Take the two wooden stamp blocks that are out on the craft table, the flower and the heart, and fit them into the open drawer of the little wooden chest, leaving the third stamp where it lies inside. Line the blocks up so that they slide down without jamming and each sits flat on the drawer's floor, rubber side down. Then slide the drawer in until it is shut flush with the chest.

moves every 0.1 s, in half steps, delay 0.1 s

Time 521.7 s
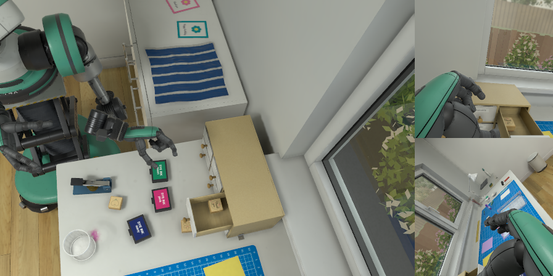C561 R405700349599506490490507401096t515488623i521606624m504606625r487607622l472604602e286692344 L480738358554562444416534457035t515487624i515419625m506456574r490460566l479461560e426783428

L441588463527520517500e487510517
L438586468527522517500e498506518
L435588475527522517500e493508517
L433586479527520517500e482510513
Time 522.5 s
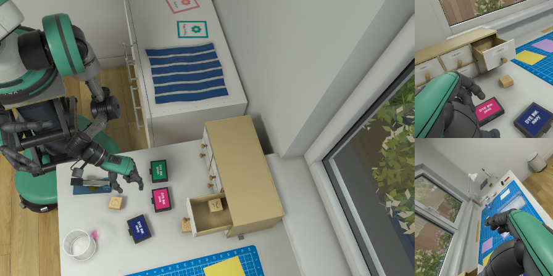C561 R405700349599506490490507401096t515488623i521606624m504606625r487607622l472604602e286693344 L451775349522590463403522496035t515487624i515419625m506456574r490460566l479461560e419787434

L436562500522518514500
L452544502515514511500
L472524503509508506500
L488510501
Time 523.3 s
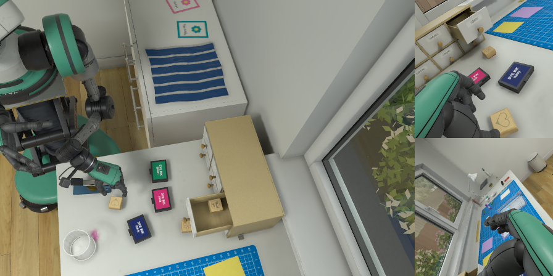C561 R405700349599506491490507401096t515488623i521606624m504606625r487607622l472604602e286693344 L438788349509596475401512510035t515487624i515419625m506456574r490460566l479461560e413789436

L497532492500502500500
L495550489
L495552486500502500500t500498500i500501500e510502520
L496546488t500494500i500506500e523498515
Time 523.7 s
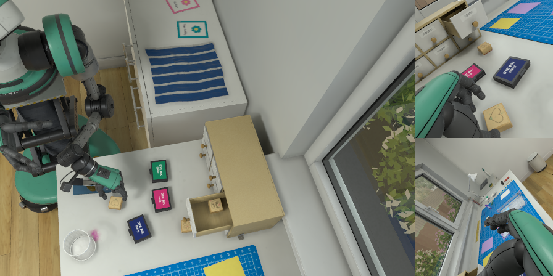C561 R405700349599506490490507401096t515488623i521606624m504606625r487607622l472604602e286693344 L437795347509596475401512511035t515487624i515419625m506456574r490460566l479461560e412789438

L501534492i500511500e524496510
L499522496t500495500i500505500e515500507
L500508497t500496500i500504500
Li500499500
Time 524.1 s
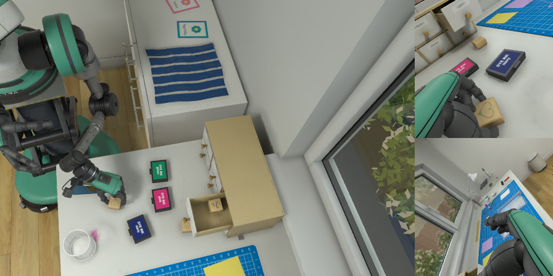C561 R405700349599506491490507401096t515488623i521606624m504606625r487607622l472604602e286693344 L437802346509596475401512511026t515482624i515426625m506457574r490460566l479461560e416789440

L500498500t499500500i500501500
Lt500495499i500506499m500500499r500500499l500500499
Lt500490498i501512498m500500497r500500497l500500497
Lt501487497i501514497l501500497
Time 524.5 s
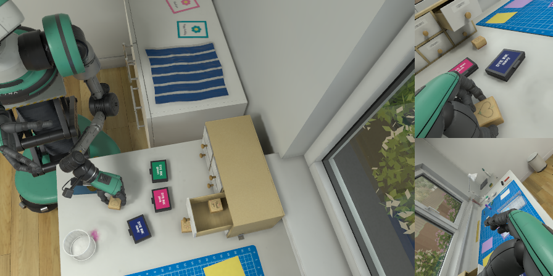C561 R405700349599506491490507401096t515488623i521606624m504606625r487607622l472604602e286693344 L437801346509596475401512511024t515481624i515426625m506457573r490460565l479461559e416789440

L500486503m500500497r500500497
L499466506t501486497i501514497m500500497r500500497l501499497
L511444505497500500500m500500497
L527430503495498496500m500500497r500500497
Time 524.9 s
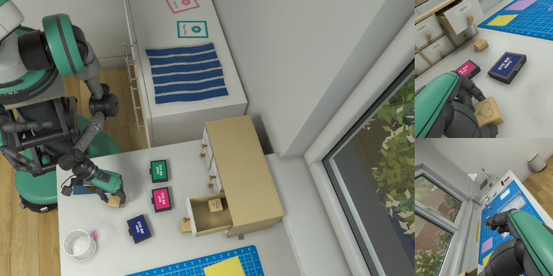C561 R405700349599506491490507401096t515488623i521606624m504606625r487607622l472604602e286693344 L437797346509596475401512511023t515480624i515428625m506457569r490460561l479460555e417789439

L549424497491494494500i502514498m500500497r500500497l500500498
L567422491489490491500
L581426486485488489500m500500497r500499498l500500498e537482473
L589432483481486487500e541480478
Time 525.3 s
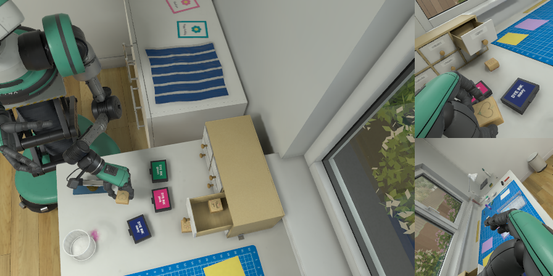C561 R405700349599506491490507401096t515488623i521606624m504606625r487607622l472604602e286693344 L448782345515594469402517505023t515480624i515428625m506456566r491460558l479460553e420787434

L595438481481486487500
L598442479483486490500m500499498r499499499l500499499
L598446476488486494500
L599450473493486497500
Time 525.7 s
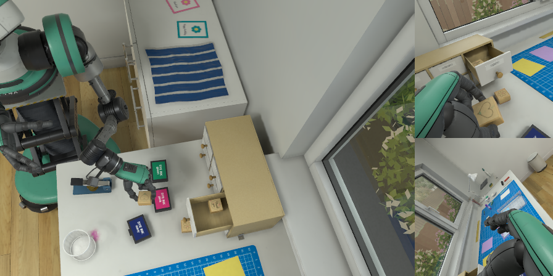C561 R405700349599506490490507401096t515488623i521606624m504606625r487607622l472604602e286693344 L468769340525588460403524493023t515480624i515428625m506456563r490459557l479459552e428782429

L602454471500486503500i502514497r500499499l500499499
L607458470506486508500e542440435
L608462469512486513500e545426433
L610466468516488516500
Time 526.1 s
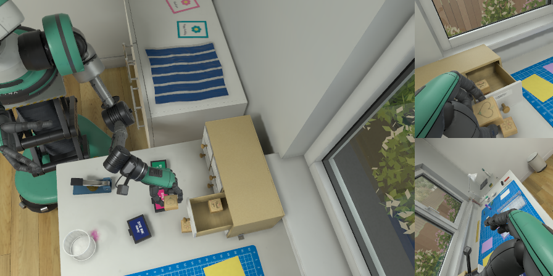C561 R405700349599506490490507401096t515488623i521606624m504606625r487607622l472604602e286693344 L490760334526589464404521484023t515480624i515428625m506455563r490458556l478458551e435773418

L610474465518488514500
L610484465515490511500
L597500470511492509500
L578516475507494507500
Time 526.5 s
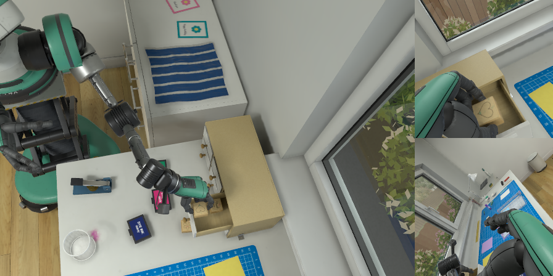C561 R405700349599506490490507401096t515488623i521606624m504606625r487607622l472604602e286693344 L512756328519595476403514478023t515480624i515428625m506455563r490458556l478458551e443754404

L552528483
R498498501 L530534491502498499500
L514528495
L504514499
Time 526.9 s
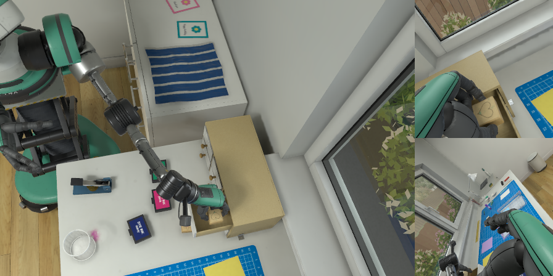C561 R405700349599506490490507401096t515488623i521606624m504606625r487607622l472604602e286693344 L522762325517596479404512476023t515480624i515428625m506455563r490458556l478458551e446742399

L500504500500500500500
L498500501
hold
L500508500
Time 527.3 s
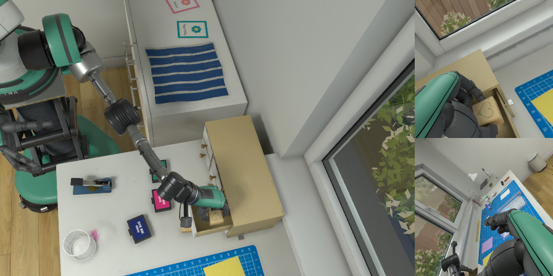C561 R405700349599506491490507401096t515488623i521606624m504606625r487607622l472604602e286693344 L522763325517596479404512476023t515480624i515428625m506455563r490458556l478458551e445742399

L504520502500498500500
L504532502
L504538502
L501540502
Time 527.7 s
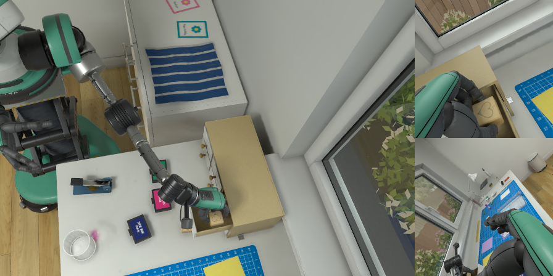C561 R405700349599506490490507401096t515488623i521606624m504606625r487607622l472604602e286693344 L523767325517596480404512475023t515480624i515428625m506455563r490458556l478458551e445743399

L500538500
L500532500
L500526500
L498520501
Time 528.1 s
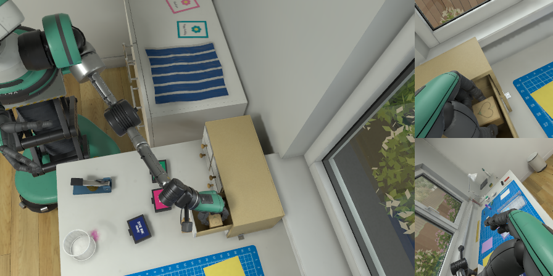C561 R405700349599506490490507401096t515488623i521606624m504606625r487607622l472604602e286693344 L523775325518596480404512475023t515480624i515428625m506455563r490458556l478458551e445746400

L498516501
L500508500
hold
hold
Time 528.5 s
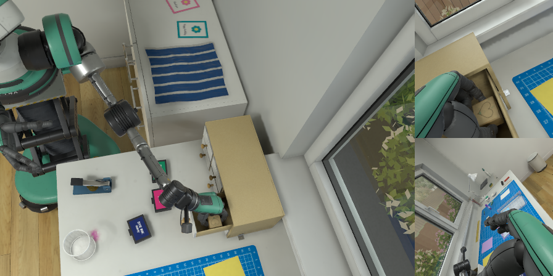C561 R405700349599506491490507401096t515488623i521606624m504606625r487607622l472604602e286693344 L523778325517596480404512475023t515480624i515428625m506455563r490458556l478458551e444747400

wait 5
L498498501t501490499i501510498r500499500
L497500502t500497500i500503500r500499500
Lt500501500i500499500r500501500
Lt500501500i500498500r500501500
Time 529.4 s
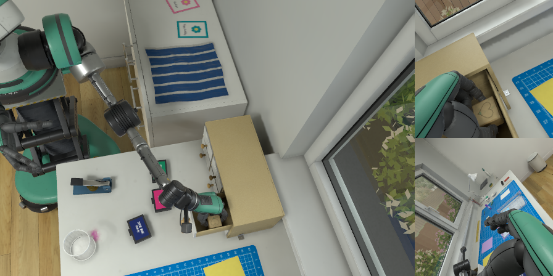C561 R405700349599506491490507401096t515488623i521606624m504606625r487607622l472604602e286693344 L523778325518596479404512475024t515481624i515428625m506455563r490457556l478458551e444747400

L498500501t500502500i500498500
L498498501500498497500
L498496501502498489500
L499494498505500479500t500499500i500498500m500501503r500501502l500501501
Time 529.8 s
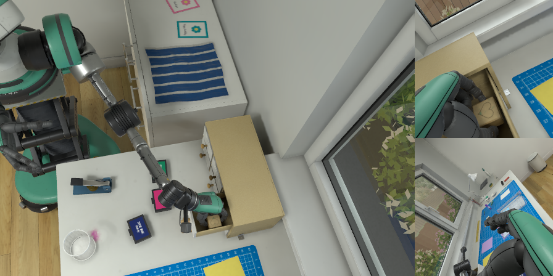C561 R405700349599506491490507401096t515488623i521606624m504606625r487607622l472604602e286693344 L523778325518596480404513474027t515483624i515425626m506455563r490458556l478458551e444748401

L500492500506500471500t500499500m500501506r500501506l501502505
L503490500508500467500
L504492502508500467500m500500504r500500503
L504488502508500470500r500500501
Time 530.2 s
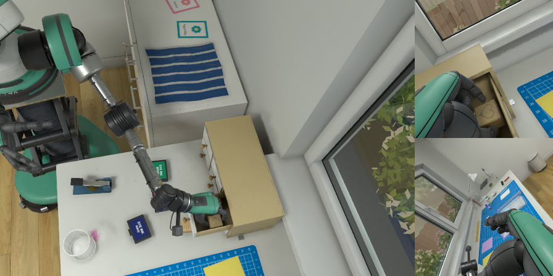C561 R405700349599506491490507401096t515488623i521606624m504606625r487607622l472604602e286693344 L524776325536592484408531475027t515482624i515423626m506457568r490459561l479460555e443752402

L497476502504500482500
L487458502
L478440504502500499500m500500502r500500501l500500501
L471430504502504499500t500501500m500500503r500500502l500500502
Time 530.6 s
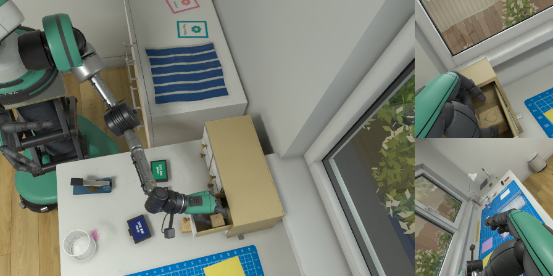C561 R405700349599506491490507401096t515488623i521606624m504606625r487607622l472604602e286693344 L523771326548587487413544477027t515482624i515423626m506456569r490459562l479460556e443754404

L464438501504516499500m500500504
L458454500508528501500r500500502l500500502e512520526
L456474500511536502500r500500502l500500502e513528535
L454488498508538501500t500502500i500498500m500500501
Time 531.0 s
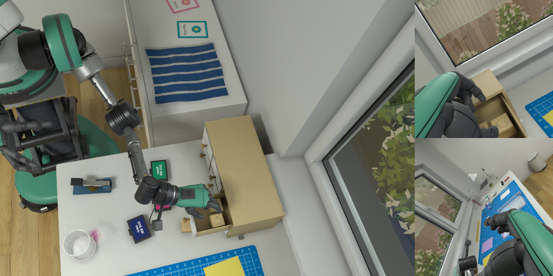C561 R405700349599506491490507401096t515488623i521606624m504606625r487607622l472604602e286693344 L516759326547587485412545487028t515483624i515423626m506457573r490459564l479460558e444757406

L457500499506540501500t500505500i500496500
L460504499506540501500
L463510500506540498500
L464514499506540495500
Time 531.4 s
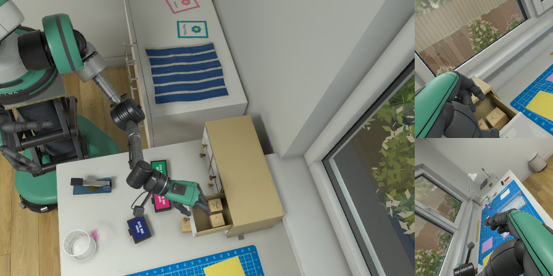C561 R405700349599506491490507401096t515488623i521606624m504606625r487607622l472604602e286693344 L507758325541588477412545515033t515486624i515420626m506457574r490459565l478460559e445763415

L466516497508540494500
L467516499509538491500
L467518499512536489500
L467520499514536485500
